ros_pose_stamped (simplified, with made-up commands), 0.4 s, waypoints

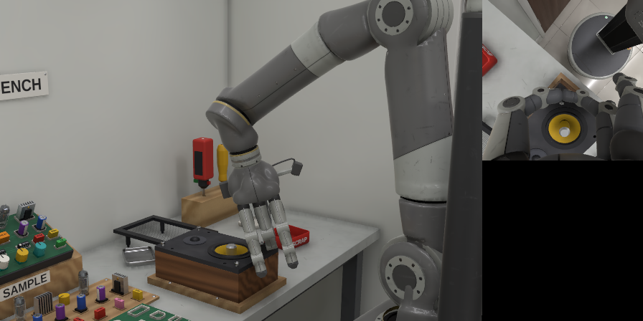R 416 -49 892, -18 -22 -96, -71 70 -3, 0, tips 0 -12 158, 30 99 174, 0 7 160, -30 99 174. Base. Camera -342 869 1341, 66 -72 -23, -74 -68 1
pose: {position: {x: 0.4162, y: -0.0489, z: 0.8925}, orientation: {x: 0.379, y: -0.914, z: 0.068, w: 0.125}}
gripper: {position: 0.0000}
thumb: {thumb_x: 0.0000, thumb_y: -0.0117, thumb_z: 0.1577}
index: {index_x: 0.0303, index_y: 0.0989, index_z: 0.1742}
middle: {middle_x: 0.0000, middle_y: 0.0067, middle_z: 0.1599}
ring: {ring_x: -0.0303, ring_y: 0.0992, ring_z: 0.1744}
base: {forward: 0.0000, left: 0.0000, turn_left: 0.000}

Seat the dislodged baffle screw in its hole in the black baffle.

pose: {position: {x: 0.4164, y: -0.0488, z: 0.8995}, orientation: {x: 0.379, y: -0.914, z: 0.068, w: 0.125}}
gripper: {position: 0.0005}
thumb: {thumb_x: 0.0000, thumb_y: -0.0077, thumb_z: 0.1557}
index: {index_x: 0.0303, index_y: 0.0949, index_z: 0.1757}
middle: {middle_x: 0.0000, middle_y: 0.0007, middle_z: 0.1559}
ring: {ring_x: -0.0303, ring_y: 0.0950, ring_z: 0.1764}
base: {forward: 0.0001, left: 0.0000, turn_left: 0.000}
